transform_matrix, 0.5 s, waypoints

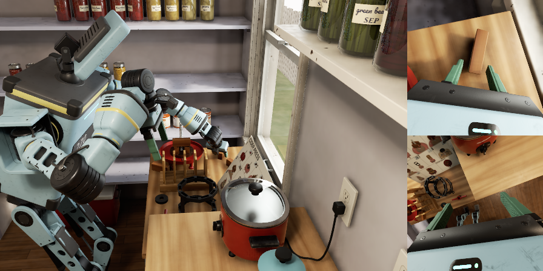R 443 -234 490, 26 0 -97, 0 -100 0, 110. L 615 523 33, 19 53 -82, 94 -33 1, 53. Base. Camera 638 -1146 1004, -6 89 -46, 100 8 1
right matrix: 0.966 0.001 0.259 0.443 0.001 -1.000 0.000 -0.234 0.259 0.001 -0.966 0.490; gripper: 0.110
left matrix: 0.268 0.944 0.195 0.615 0.779 -0.331 0.533 0.523 0.567 0.009 -0.824 0.033; gripper: 0.053
base: 0.000 0.000 0.000

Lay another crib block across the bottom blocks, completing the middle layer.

right matrix: 0.966 0.001 0.258 0.443 0.001 -1.000 0.000 -0.234 0.258 0.000 -0.966 0.490
left matrix: 0.268 0.943 0.195 0.615 0.779 -0.332 0.533 0.522 0.567 0.009 -0.823 0.033; gripper: 0.016
